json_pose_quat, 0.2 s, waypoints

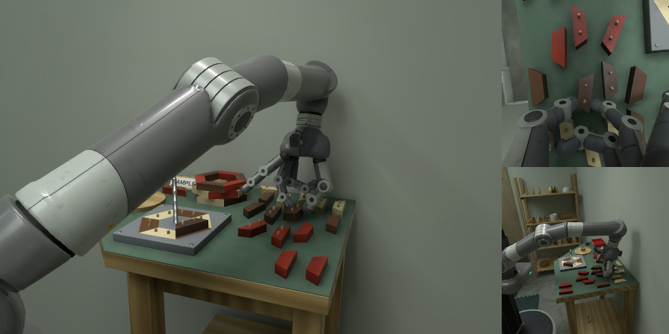R 714 -10 33, -25 -5 -97, -19 98 0, 18, tips 0 -24 176, 30 126 155, 0 17 177, -30 -25 119. Camera -17 -446 336, 76 60 -25, 62 -78 1
{"arm": {"position": [0.714, -0.010, 0.033], "rotation": [0.128, 0.094, -0.987, 0.013], "gripper": 0.018, "thumb": [0.000, -0.024, 0.176], "index": [0.030, 0.126, 0.155], "middle": [0.000, 0.017, 0.177], "ring": [-0.030, -0.025, 0.119]}}

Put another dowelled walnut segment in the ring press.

{"arm": {"position": [0.705, -0.003, 0.072], "rotation": [0.128, 0.107, -0.986, 0.014], "gripper": 0.003, "thumb": [0.000, -0.011, 0.172], "index": [0.030, 0.127, 0.156], "middle": [0.000, 0.002, 0.171]}}
